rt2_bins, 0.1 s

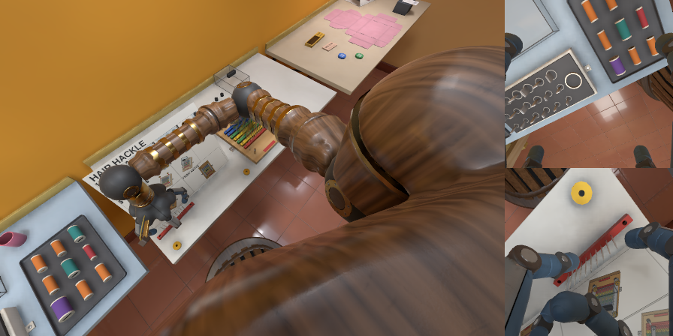R 406 110 85, 0 0 -100, 95 30 0, 0, tips 0 -30 179, 70 0 179, 0 -26 114, -70 0 179. L 413 621 336, 0 0 -100, 50 -87 0, 195, tips 0 110 179, 110 0 179, 0 -110 179, -110 0 179. Base. Camera 89 -33 767, 40 -27 -88, -56 -83 0

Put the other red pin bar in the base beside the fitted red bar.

0 129 128 124 128 128 128 255 128 128 128 128 128 128 128 128 128 128 128 128 128 128 128 128 128 128 0 128 128 128 128 128 128 128 128 128 128 128 128 128 128 128
